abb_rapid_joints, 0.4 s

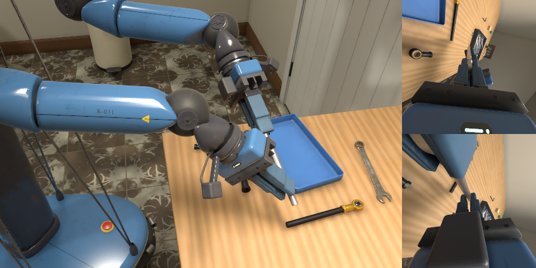R joints -31 21 62 -21 -36 -60, 654 79 106, 75 20 -63, 62 14 77, 11. L joints 11 0 92 57 -56 -157, 580 156 152, 69 -58 -44, 36 -26 90, 12. Torso joints 780. Camera 715 -350 627, -34 64 -69, 88 47 0
T_ROB_R: MoveAbsJ [-31.4,21.3,62.5,-21.4,-36.0,-60.4], vmax, fine, tool0;
T_ROB_R: g_MoveTo 10.9;
T_ROB_L: MoveAbsJ [11.1,-0.3,91.7,56.8,-56.5,-156.9], vmax, fine, tool0;
T_ROB_L: g_MoveTo 11.7;
Set_torso [779.8];

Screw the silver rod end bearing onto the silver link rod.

T_ROB_R: MoveAbsJ [-31.5,21.4,62.1,-21.1,-35.6,-60.9], vmax, fine, tool0;
T_ROB_R: g_MoveTo 25.9;
T_ROB_L: MoveAbsJ [11.1,-0.3,91.4,57.3,-56.4,-159.6], vmax, fine, tool0;
T_ROB_L: g_MoveTo 0.0;
